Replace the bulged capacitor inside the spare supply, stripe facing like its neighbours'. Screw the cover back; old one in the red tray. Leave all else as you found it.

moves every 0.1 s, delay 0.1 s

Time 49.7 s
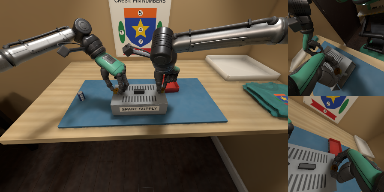C541 R519575346500600499518501598018t517530624i523562625m506564625r491541558l478541552e593510285 L474575345499600500401499514019t514470624i523436625m507436625r490459559l479460554e403534281 E497533

R502501500500448500500t499515495i499495498l500501499 L500500499500448499500
R502501500500451501500t498515495r500502499e525517487 L500500499500451499500m499508497r499499498l500499498e479484479
R502501501499454501500 L500500499500454499500
R502501501499456501500m500493498 L500500499500456500500
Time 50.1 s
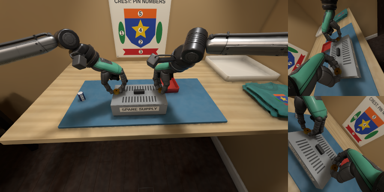C541 R519574346501600500445501584017t517531624i523562625m506564624r490542556l478542551e604517280 L474575345499600500418499442019t514470624i523436625m506436625r490458557l478459552e393528273 E497533

R501501502499456501500 L500501499500456500500
R501501501499455501500 L500501499500455500500e508493506
R501501501499453501500 L500501500500453500500
R500501501499449500500 L500502500500450501500
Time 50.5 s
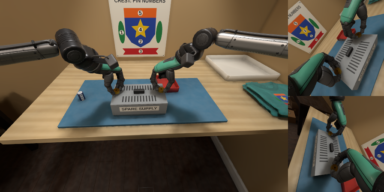C541 R519574346501600501406500533018t517531624i523562624m507565625r490543556l478542551e602526284 L474575345500600500471500404019t515469624i524436625m506435625r490458556l478458551e396524274 E497533

R500501501499446500500t497514496 L500502501499446501500
R500501501498444501500 L500501501499444501500e542489528
R499501501498443500500 L500501501500443501500e545486525
R498500501498446500500 L499501501500446501500
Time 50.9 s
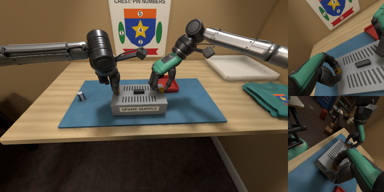C541 R520574346500600501410500456018t516531624i523562624m507565625r490543556l478542551e585531295 L474575345501600500547499412019t515470624i524435625m506436625r490458556l478458551e411519285 E497533

R498500500498451500500e443497517 L499501501499450501500e545491518
R498499500499467500500 L499500501499467501500e533486508
R498498499499486499500 L499498500500486502500
R498496499 L499496500e506491499
